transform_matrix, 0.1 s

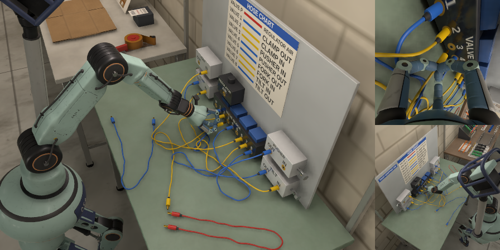R 581 282 39, 74 10 -66, 56 -63 54, 1, tips 0 -8 133, 6 4 130, -8 7 133. Base. Camera 447 -811 1105, 1 72 -70, 100 -2 0
matrix: 0.361 0.563 0.744 0.581 0.773 -0.627 0.099 0.282 0.522 0.539 -0.661 0.039; gripper: 0.001; thumb: 0.000 -0.008 0.133; index: 0.006 0.004 0.130; middle: -0.008 0.007 0.133
base: 0.000 0.000 0.000

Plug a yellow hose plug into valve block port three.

matrix: 0.370 0.547 0.751 0.583 0.766 -0.637 0.086 0.286 0.525 0.544 -0.655 0.042; gripper: 0.000; thumb: 0.000 -0.003 0.130; index: 0.004 0.002 0.129; middle: -0.001 0.001 0.128
